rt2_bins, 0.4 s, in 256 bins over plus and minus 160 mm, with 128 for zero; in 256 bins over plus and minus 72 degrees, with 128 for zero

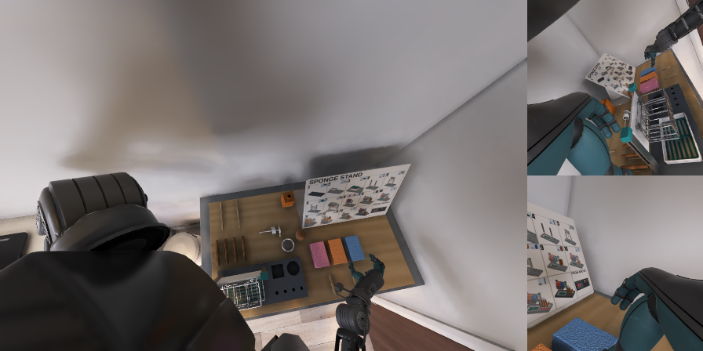R 472 -239 105, 50 31 -81, 86 -31 41, 67, tips 15 6 124, 24 88 125, 6 88 125, -10 40 66. L -78 74 270, 20 2 -98, -98 8 -20, 52, tips 15 -13 125, 23 -81 126, 7 -80 125, -10 -40 66. Base. Camera 197 45 888, 25 30 -92, 77 -64 0

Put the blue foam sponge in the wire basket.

0 131 114 112 145 151 119 77 128 128 128 128 128 128 128 128 128 128 128 128 128 128 128 128 128 128 116 128 128 128 128 128 128 128 128 128 128 128 128 128 128 128
